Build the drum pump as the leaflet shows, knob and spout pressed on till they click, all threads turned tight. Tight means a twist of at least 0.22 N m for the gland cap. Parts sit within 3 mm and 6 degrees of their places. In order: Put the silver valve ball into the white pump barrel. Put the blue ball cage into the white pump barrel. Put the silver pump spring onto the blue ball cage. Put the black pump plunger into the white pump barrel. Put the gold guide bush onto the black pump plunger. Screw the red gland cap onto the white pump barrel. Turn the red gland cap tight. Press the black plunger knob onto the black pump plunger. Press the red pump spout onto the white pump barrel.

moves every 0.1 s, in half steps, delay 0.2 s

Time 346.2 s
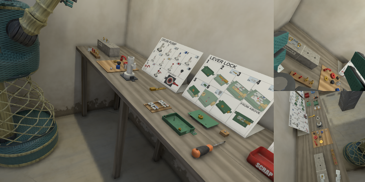C527 R374519656584533543554459427112e408463553

hold
R504504494e494494487
R515510487e483484468
R527520472500502500500e495490458
R540530460499504503500e518508458
R553542451499510509500
R564550444500518513460
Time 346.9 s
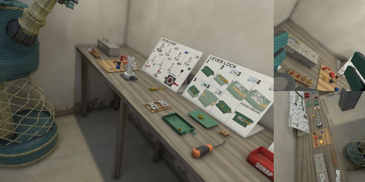C527 R378522651584533542553459426112e407461547

R566552439501524516460
R566554437500528519460
R568554436498530520460e524522450
R568554436500530519461e513514443
R563552435502528520500
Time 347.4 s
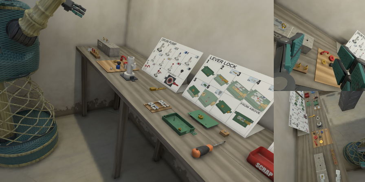C527 R398538633585547523541466415057e419470532

R565554435502528520500
R569556435502528520500
R566554437504528520500
R564552437506528519500
R566554437506528517500e538570431
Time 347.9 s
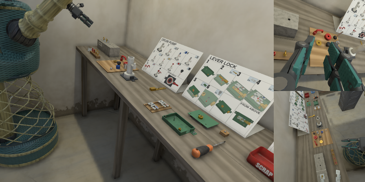C527 R414552617579561505525475407030e426480518

R566556437506526517500e535576428
R564556437506526519500e529578421
R564554437508526518500
R564554437509524516500
R564554439509524516500
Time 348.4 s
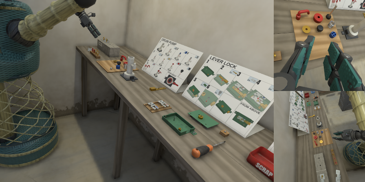C527 R432567599566575490504484401030e436500497

R564556437510524518500
R564556437511524515500
R562556438511524515500
R562556440511522515500
R563558442513522513500
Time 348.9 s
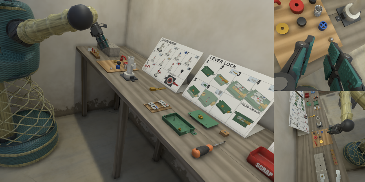C527 R450583582550585485483493402030e437523474

R559554443511518509500
R553550449506512506500
R541544459503506503500
R532536471
R521526481
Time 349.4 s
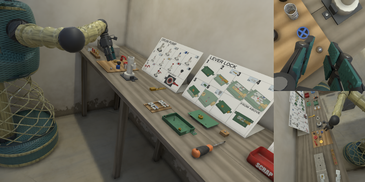C527 R466598566537592486467499406030e433546456

R511518490
R505510496
hold
R500498500
hold
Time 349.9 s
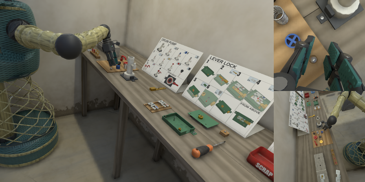C527 R470604562537592487467500406030e430553451

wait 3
R499496503
hold
R498498501
R498500501
hold
hold
R497502503
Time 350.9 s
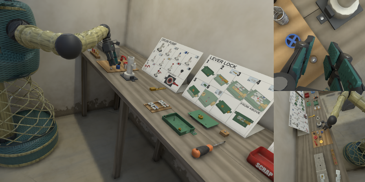C527 R470604562538592487467500406030e430553452

R493506504
R493508504
R497508503502500499500
R497510503
R497510503
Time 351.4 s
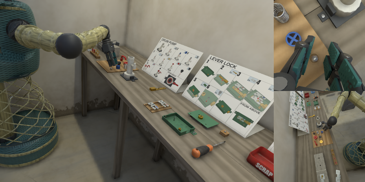C527 R469606563538592487467500406030e431553452

R497510503
R497510503
R496510501
R498510501
R498510501
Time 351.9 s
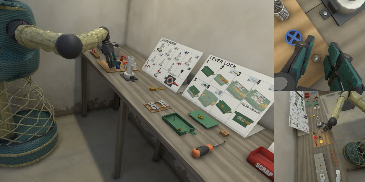C527 R469609564538592487467500406030e431553452

R500510500
R501508502
R499508503
hold
hold
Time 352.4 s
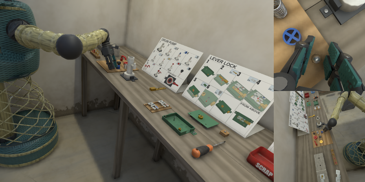C527 R469612564538592487467500406030e431554452

hold
R500498500
hold
hold
R498498501500500500479
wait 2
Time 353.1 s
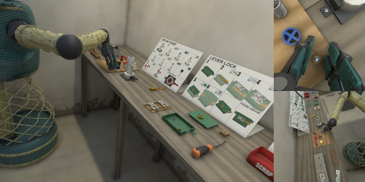C527 R469612564538592487467500406030e431554452

hold
hold
hold
R500484500
R502466499500498500500
R508446498500490500500
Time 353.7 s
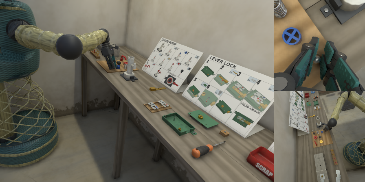C527 R469611564538592487467500406015e431554452

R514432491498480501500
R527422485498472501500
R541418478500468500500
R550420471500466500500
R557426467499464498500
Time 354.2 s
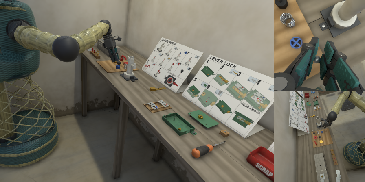C527 R474594561539592494484500401015e428556449

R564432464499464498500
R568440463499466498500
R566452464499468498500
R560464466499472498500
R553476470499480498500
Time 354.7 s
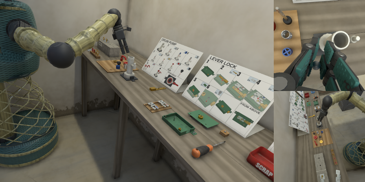C527 R491575551539592508518501402009e424562444

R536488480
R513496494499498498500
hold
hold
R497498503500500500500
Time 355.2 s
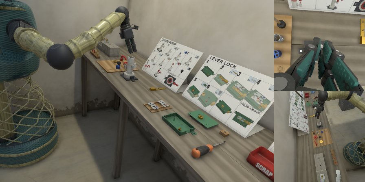C527 R502571546538592513530501405008e423564443

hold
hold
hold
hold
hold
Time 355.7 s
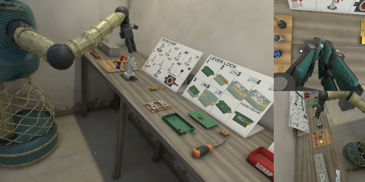C527 R501571546538592513530501405008e423564443

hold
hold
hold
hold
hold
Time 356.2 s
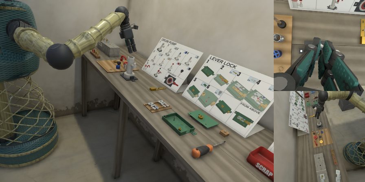C527 R501571546538592513530501405008e423564443

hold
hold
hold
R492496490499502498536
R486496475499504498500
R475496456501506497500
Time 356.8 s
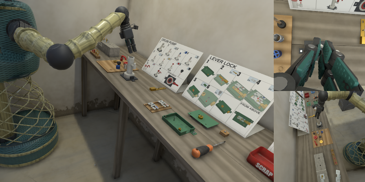C527 R501571546538592513530501405008e423564443

R468496441501508497500e470558474
R461498426501510497500e460560469
R453498419499512496500e453566467
R448500416499512496500e450570470
R446502417499512496500e443564468
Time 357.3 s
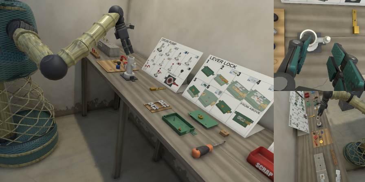C527 R494570532541590511524501403044e416577437

R444508417499514498500e436556464
R442512420499514498500e432552465
R442518420497512499500
R443526422498512501500
R444536426499514503500
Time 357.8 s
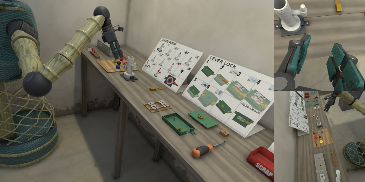C527 R480572508546589507512501401044e400595428

R446546429499514503500
R450560436499512503500
R455570447499512504500
R467574462497510505500e413526478
R477574476497508505500e409488465
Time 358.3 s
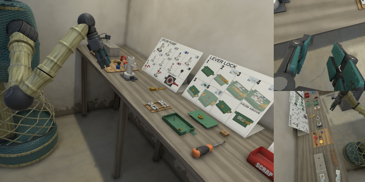C527 R465583488546589501501501400044e379614423

R485562486499504504500e426474467
R488546495501502504500e448472475
R494530502501502502500e467474481
R496518501e479478488
R498510501e490488495
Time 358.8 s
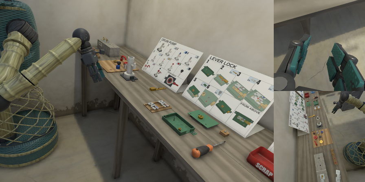C527 R459601482542591497494500400044e359613416

hold
hold
hold
R498500501
R498506501e500506500
R499514503e502514499
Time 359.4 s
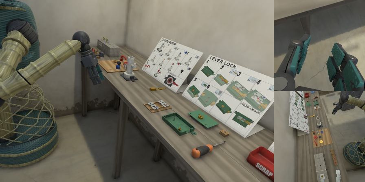C527 R459604482542591497494500400045e356610415

R501522502e503524501
R500530500e503532501
R498538501e500540500
R498544501e500544500
R500548500e498544501
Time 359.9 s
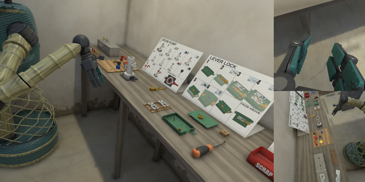C527 R458610482542591497494500400044e356618415

R500552500e496546499
R500550500e498544501
R499542503e500544500
R499538503e503542501
R500540500e502540499
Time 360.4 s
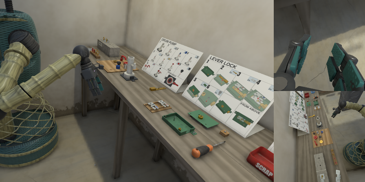C527 R459623482542591497494500400044e355628415

R500542500e500542500
R498542501e500544500
R499542503e500544500
R501540502e503542501
R500538500e503540501
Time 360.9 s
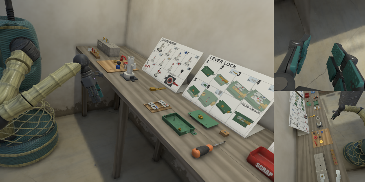C527 R459635482542591497494500400045e355640415

R498540501e500540500
R498542501e500542500
R500542500e500542500
R500542500e500542500
R499542503e500542500
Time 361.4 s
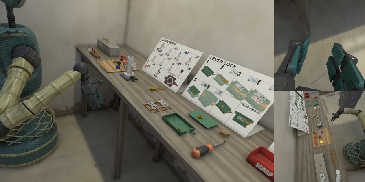C527 R458647482542591497494500400044e355652415

R499542503e501542502
R500538500e503540501
R500538500e502540499
R500542500e502542499
R498542501e503544501
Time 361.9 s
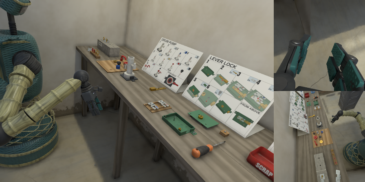C527 R459658482542591497494500400044e355663415

R498542501e501546502
R500542500e500542500
R500542500e502542499
R499538503e504542501
R499530503e507540502
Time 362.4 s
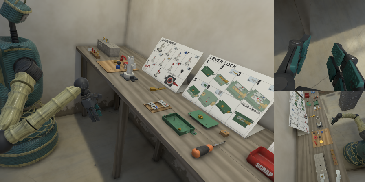C527 R459670482542591497494500400044e355675415

R500522500e506532500
R500516500e502520499
R500510500
hold
hold
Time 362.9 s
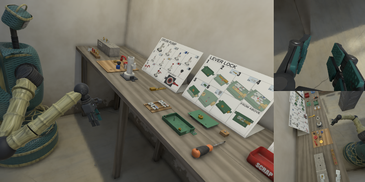C527 R459678482542591497494500400044e356685415

hold
hold
R498514501e487486494
R499530503e474470485
R497550505500500500500e472480490
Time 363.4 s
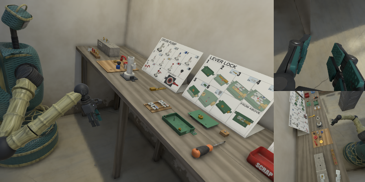C527 R459679482542591497494500400044e356685415

R497568509
R497584516
R495594523501498502500
R494598527
R495600531500498500500
